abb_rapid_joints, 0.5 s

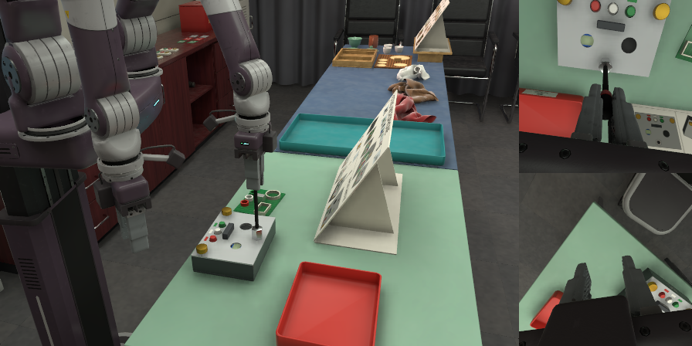R joints 33 2 50 124 0 4 105, 231 -299 1005, 0 0 -100, -67 75 1, 39. L joints -36 38 24 89 0 29 26, 400 -55 994, 0 0 -100, 18 98 0, 13. Torso joints 845. Base. Camera 558 -917 1451, -15 88 -45, 99 15 -3
T_ROB_R: MoveAbsJ [32.8,1.6,50.5,124.3,0.2,4.0,105.2], vmax, fine, tool0;
T_ROB_R: g_MoveTo 39.5;
T_ROB_L: MoveAbsJ [-35.7,38.1,23.8,88.7,-0.1,29.3,25.7], vmax, fine, tool0;
T_ROB_L: g_MoveTo 13.5;
Set_torso [844.7];
Set_base [0.0,0.0,0.0];

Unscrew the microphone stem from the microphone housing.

T_ROB_R: MoveAbsJ [32.8,1.6,50.5,124.2,0.3,3.9,105.1], vmax, fine, tool0;
T_ROB_L: MoveAbsJ [-35.7,37.9,24.1,88.3,0.0,29.7,93.9], vmax, fine, tool0;
T_ROB_L: g_MoveTo 0.0;
Set_base [0.1,-0.1,0.0];
